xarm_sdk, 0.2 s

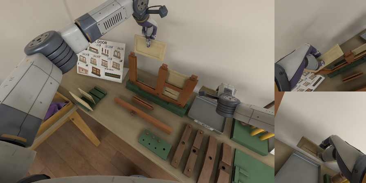R 578 -422 173, 41 -25 -88, 76 -44 48, 5, tips 16 38 125, 21 58 126, 4 58 126, -10 41 66, -21 39 60. L 702 -16 394, -3 1 -100, -87 50 4, 5, tips 16 -37 125, 22 -57 127, 5 -56 126, -10 -40 66, -22 -39 59. Base. Head 4 50. Camera 127 5 697, 64 5 -77, 7 -100 0
right.set_servo_cartesian([577.9, -422.1, 172.7, 151.3, 0.4, 59.9])
right.set_gripper_position(43)
right.move_thumb(15.6, 37.9, 124.8)
right.move_index(21.5, 57.6, 126.0)
right.move_middle(3.6, 57.8, 125.9)
right.move_ring(-9.7, 40.5, 65.9)
right.move_little(-21.3, 39.0, 59.9)
left.set_servo_cartesian([702.5, -16.1, 394.4, 178.0, -0.3, -119.8])
left.set_gripper_position(41)
left.move_thumb(16.5, -37.3, 125.0)
left.move_index(22.0, -57.4, 126.9)
left.move_middle(4.7, -56.4, 126.0)
left.move_ring(-9.6, -40.2, 66.2)
left.move_little(-21.5, -39.2, 59.2)
base.move(0.0, 0.0, 0.0)
head.move(4.1, 50.1)

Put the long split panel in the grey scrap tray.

right.set_servo_cartesian([568.9, -442.1, 131.1, 148.3, 0.2, 59.9])
right.set_gripper_position(0)
right.move_thumb(15.9, 60.6, 115.9)
right.move_index(20.4, 44.3, 120.3)
right.move_middle(4.1, 49.3, 122.1)
right.move_little(-21.1, 39.0, 60.0)
left.set_servo_cartesian([702.4, -15.5, 394.8, 178.0, -0.3, -119.8])
left.set_gripper_position(0)
left.move_thumb(16.1, -60.5, 115.5)
left.move_index(20.9, -47.1, 123.4)
left.move_middle(4.9, -43.9, 119.8)
left.move_ring(-9.6, -39.7, 65.5)
left.move_little(-21.4, -39.3, 59.2)
base.move(-0.1, 0.0, 0.0)
